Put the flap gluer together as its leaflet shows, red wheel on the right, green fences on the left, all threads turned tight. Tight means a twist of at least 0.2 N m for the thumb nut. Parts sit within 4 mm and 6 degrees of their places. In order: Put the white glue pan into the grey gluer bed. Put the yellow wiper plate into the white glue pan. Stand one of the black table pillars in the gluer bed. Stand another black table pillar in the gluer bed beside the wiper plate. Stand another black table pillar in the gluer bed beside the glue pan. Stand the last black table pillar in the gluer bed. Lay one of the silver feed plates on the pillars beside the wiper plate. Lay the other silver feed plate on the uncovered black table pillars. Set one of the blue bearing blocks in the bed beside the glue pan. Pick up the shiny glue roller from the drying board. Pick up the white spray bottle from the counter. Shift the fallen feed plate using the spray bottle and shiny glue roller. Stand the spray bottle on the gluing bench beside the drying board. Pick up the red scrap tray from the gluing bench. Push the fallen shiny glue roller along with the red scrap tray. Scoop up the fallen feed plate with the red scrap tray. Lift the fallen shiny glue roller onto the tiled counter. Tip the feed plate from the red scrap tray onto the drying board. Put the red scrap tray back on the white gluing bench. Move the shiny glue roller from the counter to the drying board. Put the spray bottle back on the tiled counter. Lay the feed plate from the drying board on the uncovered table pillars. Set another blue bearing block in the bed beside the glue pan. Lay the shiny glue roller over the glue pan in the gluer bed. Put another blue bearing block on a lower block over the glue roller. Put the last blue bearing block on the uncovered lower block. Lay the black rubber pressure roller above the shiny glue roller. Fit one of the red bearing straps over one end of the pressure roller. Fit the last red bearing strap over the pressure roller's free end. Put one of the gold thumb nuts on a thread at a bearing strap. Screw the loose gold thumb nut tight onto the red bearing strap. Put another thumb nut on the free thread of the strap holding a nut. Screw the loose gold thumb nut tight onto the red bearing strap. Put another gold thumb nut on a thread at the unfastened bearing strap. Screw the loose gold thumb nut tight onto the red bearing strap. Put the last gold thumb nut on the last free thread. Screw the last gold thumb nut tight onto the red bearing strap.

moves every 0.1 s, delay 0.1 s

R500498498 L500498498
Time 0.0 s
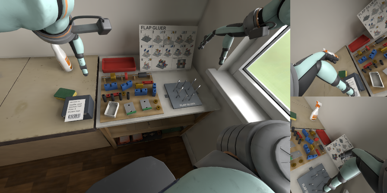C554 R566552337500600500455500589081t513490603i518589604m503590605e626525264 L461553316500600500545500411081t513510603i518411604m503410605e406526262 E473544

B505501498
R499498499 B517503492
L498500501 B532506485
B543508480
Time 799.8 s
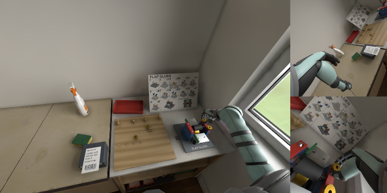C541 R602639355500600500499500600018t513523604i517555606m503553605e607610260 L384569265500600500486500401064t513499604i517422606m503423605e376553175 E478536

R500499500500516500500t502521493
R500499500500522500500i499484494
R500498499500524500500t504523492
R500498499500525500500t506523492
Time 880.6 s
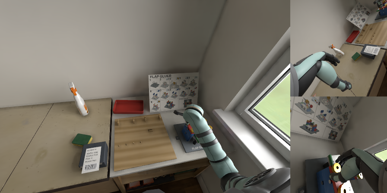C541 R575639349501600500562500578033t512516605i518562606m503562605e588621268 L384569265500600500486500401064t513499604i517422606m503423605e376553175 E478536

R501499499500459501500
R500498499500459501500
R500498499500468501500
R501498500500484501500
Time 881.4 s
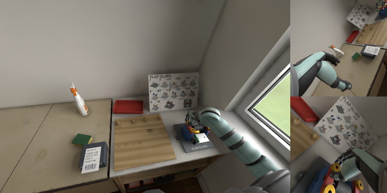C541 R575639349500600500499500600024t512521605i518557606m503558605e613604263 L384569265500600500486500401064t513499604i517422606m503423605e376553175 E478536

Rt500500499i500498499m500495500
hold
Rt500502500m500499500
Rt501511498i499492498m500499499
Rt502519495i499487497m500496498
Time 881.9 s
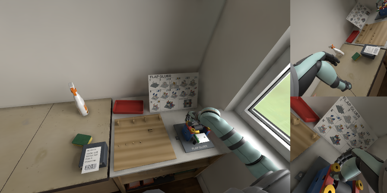C541 R575639349500600500499500600022t512521604i518556605m503554605e612604262 L384569265500600500486500401064t513499604i517422606m503423605e376553175 E478536

hold
Ri500487496m500495498
R500498499t501517495
R500498499500506500500
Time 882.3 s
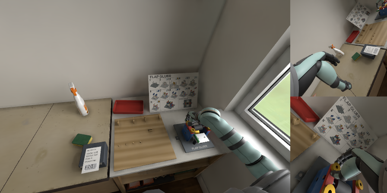C541 R575639349500600500499500600019t513523604i518555606m503553605e612604262 L384569265500600500486500401064t513499604i517422606m503423605e376553175 E478536

R500499499500516500500t501519494i499486495
R500499499500522500500t502521493i499485495m501495498
R500498499500524500500t503522492i499484494
R500498499500524500500t505522492
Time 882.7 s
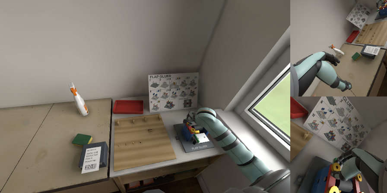C541 R575639349500600500524500597017t509524604i519554605m503553604e608608263 L384569265500600500486500401064t513499604i517422606m503423605e376553175 E478536

R501498499500524500500t507522493m500494498
R501498499500525500500t510522493m500493498
R501498499500525499500
R500498499500525499500t513522492i497486495m500492497
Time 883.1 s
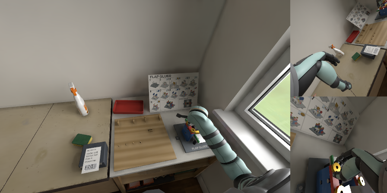C541 R575639349499600500558501581016t506525604i520553605m504554605e596616266 L384569265500600500486500401064t513499604i517422606m503423605e376553175 E478536

R500498499500525500500
R500498499500519500500
Rt517521492i497484494m500495498
R498498501500502500500
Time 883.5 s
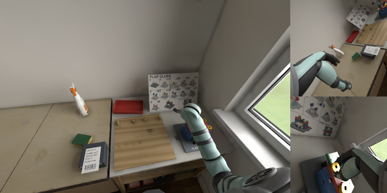C541 R575639349500600500580500560013t505527603i519554605m504550604e581623269 L384569265500600500486500401064t513499604i517422606m503423605e376553175 E478536

R498498501
Rt517520492i498483494m500498499
Rt509510498i499491498m500499500
Rt499500500i501500500m501500500
Rt500499500i501501500m500501500
Rt501498500i500501500m500502500
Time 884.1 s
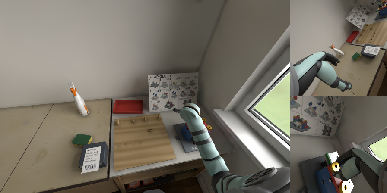C541 R575639349500600500580500560014t505526603i518555606m503550604e580623270 L384569265500600500486500401064t513499604i517422606m503423605e376553176 E478536

Rt502498500i500502500m500502500
Rt502497500i500502500m500502500
Rt505492500i500508499m500509500
Rt508491501i499507499m500511500
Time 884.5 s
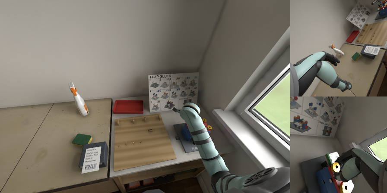C541 R575639349500600500581500559020t504523603i519558606m503554604e580623270 L384569265500600500486500401064t513499604i517422606m503423605e376553175 E478536

Rt507493501i499504500m500510501
Rt504498501m500504501
R501495499m500500501
R501488500i500499500m500498500
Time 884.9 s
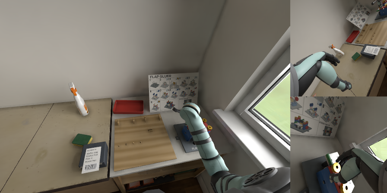C541 R575639349500600500580500560036t512515604i518564605m503564605e580623270 L384569265500600500486500401064t513499604i517422606m503423605e376553175 E478536

R497478498500498500500t501494500i500505500m500505500e492501507
R490469494500494500500t501488500i500511500m500511500e487502508
R481468489500489500500t500484500i500516500m500516500
R472474485500484500500t500482500i500518500m500518500
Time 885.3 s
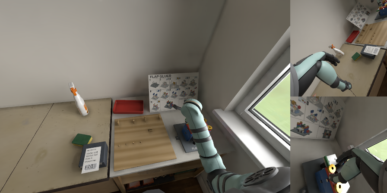C541 R573630348499600500577500563044t513511604i518567606m503568605e576623272 L384569265500600500486500401064t513499604i517422606m503423605e376553175 E478536

R466479482500481499500t500483499i500513500m500517500
R462483480500479500500i500510498e485504495
R463486480499478500500e486503495
R465487482499479500500e483503496
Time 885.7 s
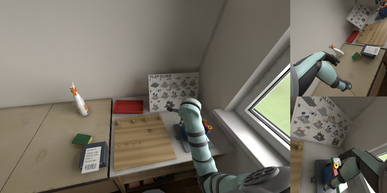C541 R558620341500600501557499582081t513491604i518586605m503588606e569625271 L384569265500600500486500401064t513499604i517422606m503423605e376553175 E478536

R471489485500483501500e484502497
R480493489500488501500e488502498
R489496493499493501500e491501499
R496498497
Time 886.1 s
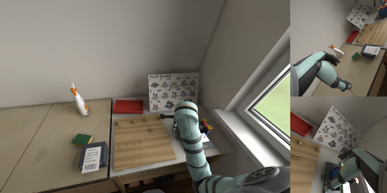C541 R545616334500600501534499594081t513489603i518586605m503590606e563627269 L384569265500600500486500401064t513499604i517422606m503423605e376553175 E478536

hold
R502499500500500500500
hold
hold
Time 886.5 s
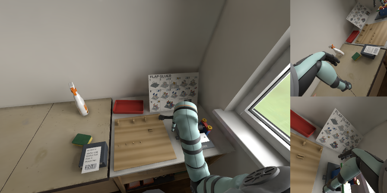C541 R544616334500600500531500595081t513489603i518586605m503590606e561627269 L384569265500600500486500401064t513499604i517422606m503423605e376553175 E478536

hold
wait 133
R505497501500496500500
R510495502500491500500
R517493504500486500500
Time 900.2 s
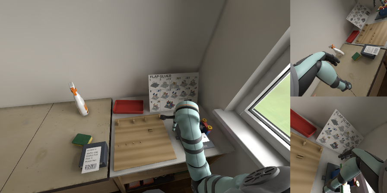C541 R545615334500600500527500596081t513489603i518586605m503590606e562627270 L384569265500600500486500401064t513499604i517422606m503423605e376553175 E478536

R523491506500480500500
R529488507500474500500
R533486508500471500500
R534485509500469500500
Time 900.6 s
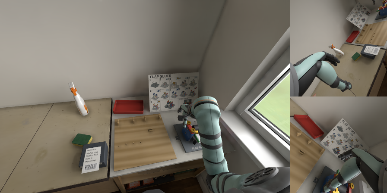C541 R555611337500600500494500600081t513489603i518586605m503590606e577623272 L384569265500600500486500401064t513499604i517422606m503423605e376553175 E478536

R534485509500469500500
R530487507500473500500e522486507
R524489505500479501500e514489508
R516492504500485500500e511491506
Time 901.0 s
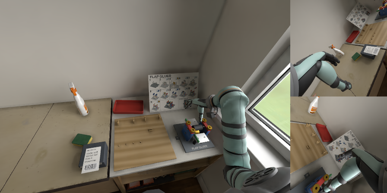C541 R569606341500600500452500588081t513489603i518586605m503590606e591616275 L384569265500600500486500401064t513499604i517422606m503423605e376553175 E478536

R510495502500490499500
R505496501500495500500
R502498500
R501499499
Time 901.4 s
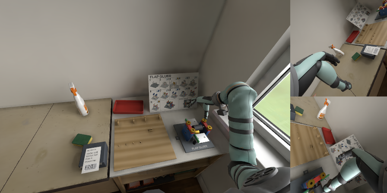C541 R573604342500600500441500581081t513489603i518586605m503590606e596613277 L384569265500600500486500401064t513499604i517422606m503423605e376553175 E478536

hold
hold
hold
hold
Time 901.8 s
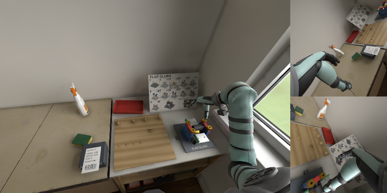C541 R573604342500600500441500581081t513489603i518586605m503590606e596613277 L384569265500600500486500401064t513499604i517422606m503423605e376553175 E478536

hold
hold
hold
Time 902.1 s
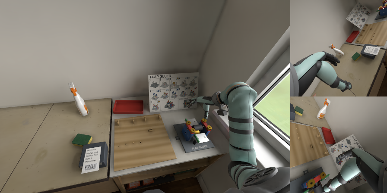C541 R573604342500600500441500581081t513489603i518586605m503590606e596613277 L384569265500600500486500401064t513499604i517422606m503423605e376553175 E478536

hold
hold
hold
hold
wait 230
done
